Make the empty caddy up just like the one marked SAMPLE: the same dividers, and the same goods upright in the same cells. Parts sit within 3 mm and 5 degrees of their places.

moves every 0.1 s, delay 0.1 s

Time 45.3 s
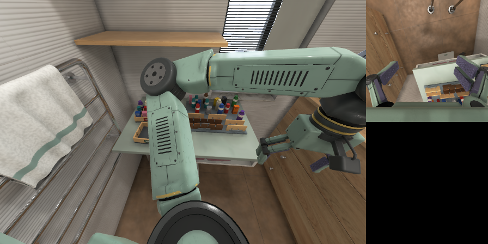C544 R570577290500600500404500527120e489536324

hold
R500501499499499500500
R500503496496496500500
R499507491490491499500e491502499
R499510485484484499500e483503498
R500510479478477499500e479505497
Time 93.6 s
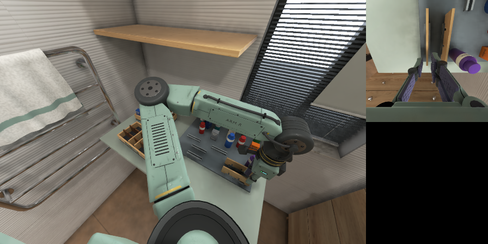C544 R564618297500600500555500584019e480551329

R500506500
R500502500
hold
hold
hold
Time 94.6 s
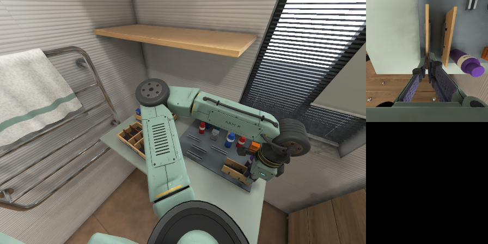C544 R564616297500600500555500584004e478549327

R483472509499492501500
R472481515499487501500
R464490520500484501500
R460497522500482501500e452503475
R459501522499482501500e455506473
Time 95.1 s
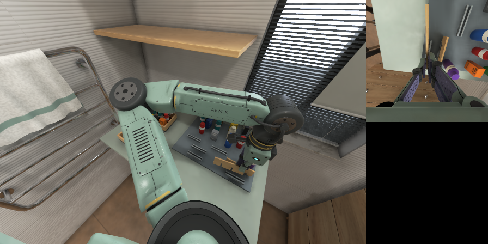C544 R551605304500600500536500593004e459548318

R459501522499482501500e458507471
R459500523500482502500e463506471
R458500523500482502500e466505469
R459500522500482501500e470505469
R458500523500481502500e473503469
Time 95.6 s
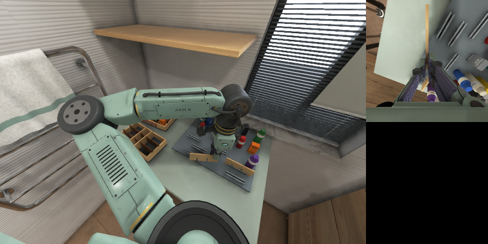C544 R530605315499600498506502600004e442552305

R458500523500481502500e476504470
R458500523500481502500e480504472
R458500523500482502500e483503474
R459501522500482502500e486501476
R458500523500482502500e488500478
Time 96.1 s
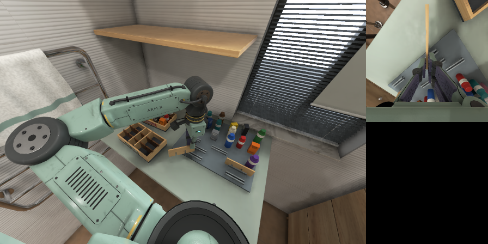C544 R508606328498600497471503596004e429554289

R458500523500482502500e491500481
R459500522500482502500e493500484
R458500523500481502500e494499486
R459500522501482502500e496498489
R459500523501482502500e497498491
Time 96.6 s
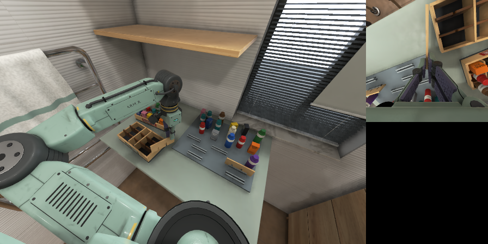C544 R485606340497600495440502580004e424555279

R464500520500484502500e498500495
R470500517500486502500e500499499
R479503512501491501500e500500499
R490505506501496501500
R497504502
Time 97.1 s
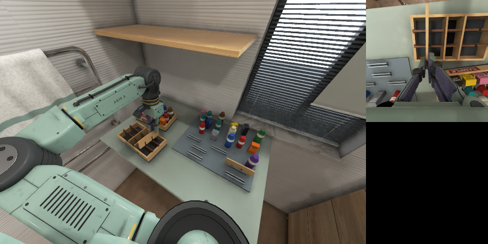C544 R467606350496600494420500560004e423555276

R500501501500499500500
R500500500
R500500500500500500500
R500501500
R501505500
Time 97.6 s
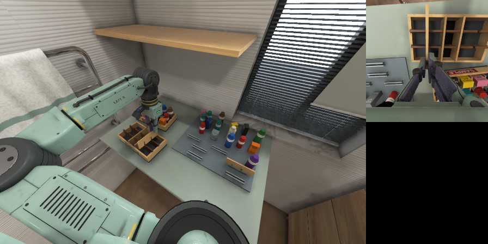C544 R466607351496600495419500559004e423555276

R501510500
R500512500
R500511500
R501507501
R502504502
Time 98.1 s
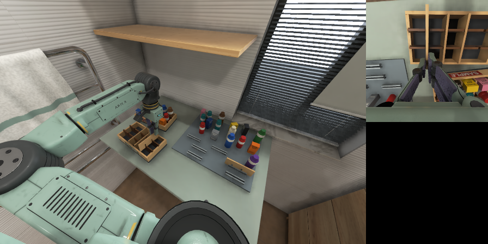C544 R466612351496600494420500559004e422558277

R501503501503500498500
R499504498506500496500
R499508498505500496500
R499512499e497505494
R499515500
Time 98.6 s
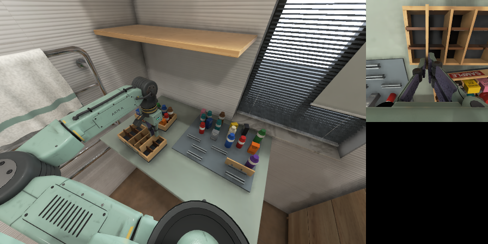C544 R466616351500600500420500559004e420561273

R499514500
R500508500
hold
hold
R500501500500500500510
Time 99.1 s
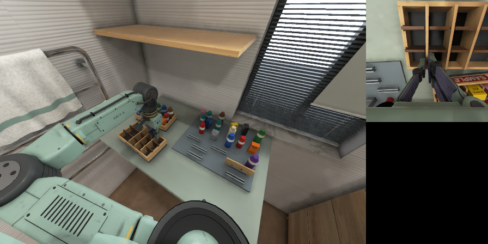C544 R466620351500600500419500559004e420563273

R500500500
hold
hold
R500499500
R500493500
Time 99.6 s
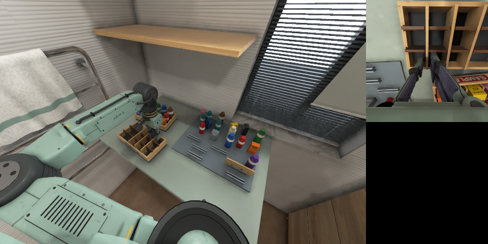C544 R466620351500600500419500559016e420563273

R500486500
R502476499500501500500
R507470497500503500503e504484501
R516474493500508500500e504485502
R526483490500512500500e504490505
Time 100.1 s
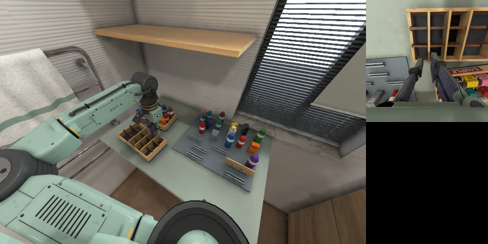C544 R469608349500600500423500564019e421557273

R534492487500516500500e505495510
R537499486499517500500e505500514
R538503486499517500500e505501515
R539505485500518500500e506501516
R539504485500518500500e506502517
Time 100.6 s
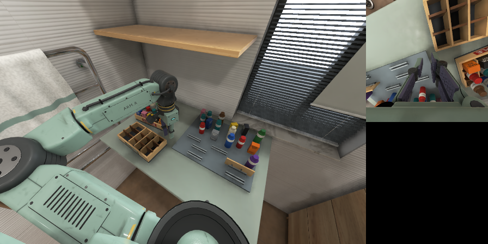C544 R489607341499600500447499584019e424556280

R540504485500518499500e509501520
R538504485499518499500e510501521
R539504485499518499500e512501524
R539505485500518500500e514501526
R538505485500518500500e516500526
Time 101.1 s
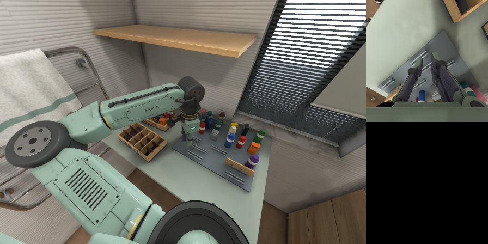C544 R509609334500600500475500597019e429557289

R538505485500518499500e519501527
R539504485500518499500e521500528
R539504485500518500500e524500530
R539504485499518500500e527500530
R539504485499518499500e529501529
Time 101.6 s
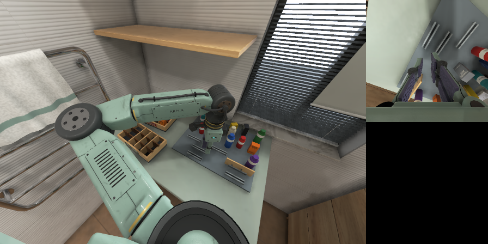C544 R530611325499600500509500600019e440556305

R538504486500517499500e531499527
R539504485500518499500e534500527
R539504485500518500500e537499526
R537503486500517500500e537499523
R534502487500515499500e534500519
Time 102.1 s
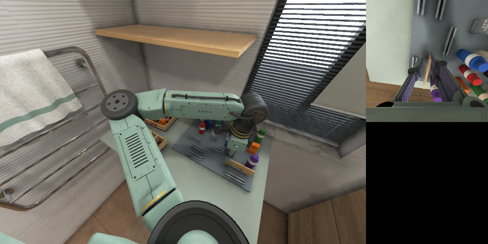C544 R550613317499600500541500591019e458555320

R525502490500511499500
R516502494500508499500
R507501497
hold
hold
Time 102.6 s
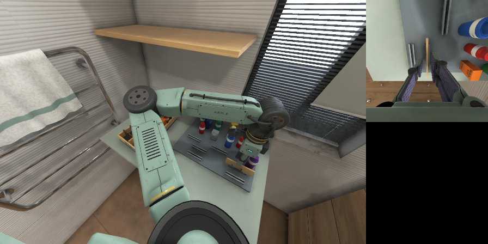C544 R560614313500600500555500584019e471556327

hold
R499505501
R498510501
R499512501
R500511500500500500481
R500508500
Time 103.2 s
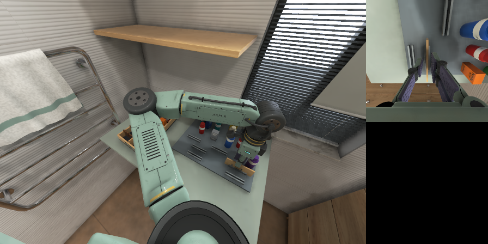C544 R560618314500600500555500584019e470558327

R500504500
R500501500
hold
hold
R495499503
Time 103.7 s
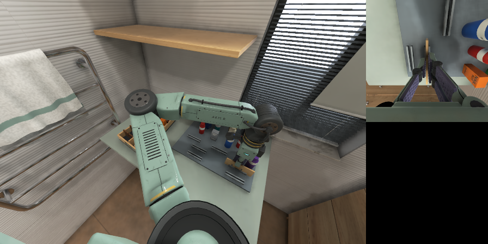C544 R560620314500600500555500584004e470559327

R489499507e488499494
R483499511e482498490
R481500512e480502490
R483500511
R487501508
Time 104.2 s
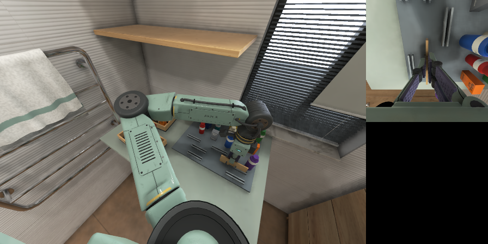C544 R552620318501600500555500584004e461560323

R493501505
hold
hold
hold
R500500500500500500513
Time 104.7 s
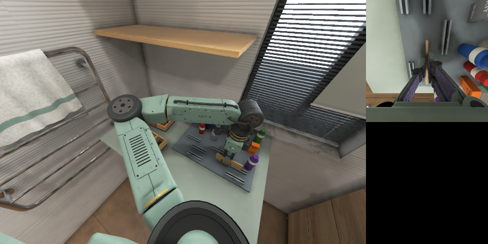C544 R550620320500600500555500584004e459560322

hold
hold
hold
hold
hold
R500496500
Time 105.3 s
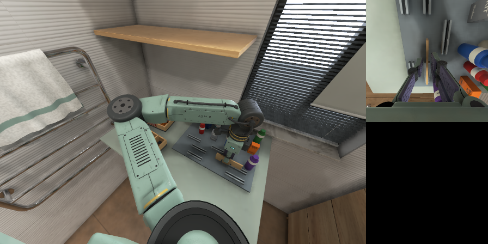C544 R550620320500600500555500584019e459560322

R500489500
R502482499
R505478496
R512484492e514485503
R521497487e523489509
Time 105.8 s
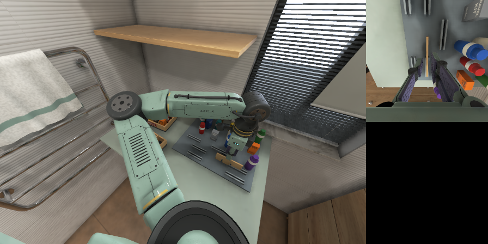C544 R552611319500600500555500584019e462556322

R523506485
R518508488
R512505492
hold
R501501500
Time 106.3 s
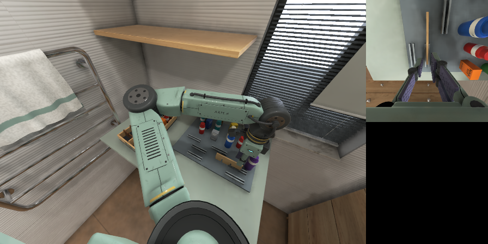C544 R561614313500600500555500584019e471555327

hold
hold
R500506500
R500512500
R500515500
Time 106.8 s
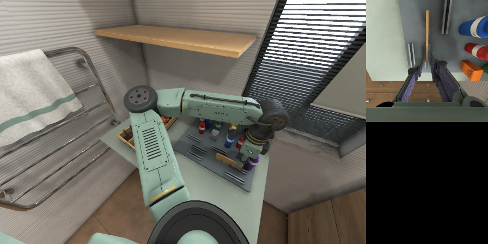C544 R561617313500600500555500584019e471556327

R500514500500500500481
R500509500
R500504499
hold
hold
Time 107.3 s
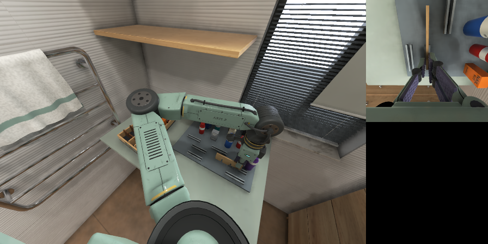C544 R561621313500600500555500584005e471559328

hold
hold
hold
R500493501e501493498
R500485501
